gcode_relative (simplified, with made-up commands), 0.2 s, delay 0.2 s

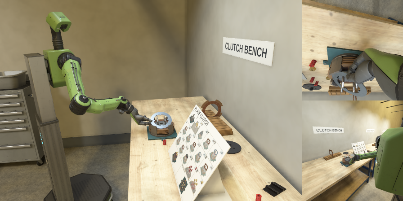R 415 -509 87, 64 -76 -8, 19 26 -95, 0, tips 22 39 125, 24 52 126, 6 50 123, -10 43 56. Base. Camera -268 -1573 646, 52 79 -32, 83 -56 -5

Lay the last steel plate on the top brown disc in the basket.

G91 G1 X0.2 Y-2.6 Z0.8 A-1.7 B2.0 C-0.3 S0.0
M100 (index) 0.2 1.2 1.1
